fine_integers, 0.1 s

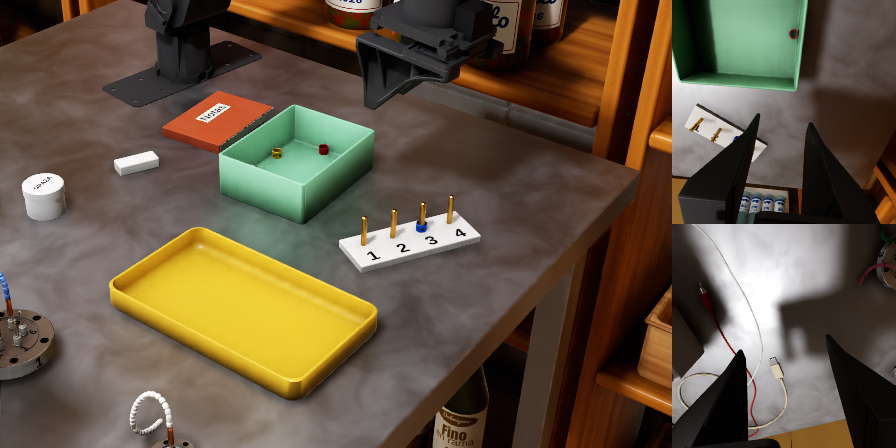R 399 -294 115, -9 2 -100, 2 100 1, 75. L 384 282 99, -4 -3 -100, -6 100 -3, 44. Camera 956 -425 547, -55 62 -55, 73 68 3
39901,-29434,11534,-304,-30530,-229,7500,38419,28193,9923,848,-31039,413,4385

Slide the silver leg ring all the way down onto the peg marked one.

39902,-29430,11533,-303,-30530,-229,7500,36520,25802,9119,1352,-30541,362,2679
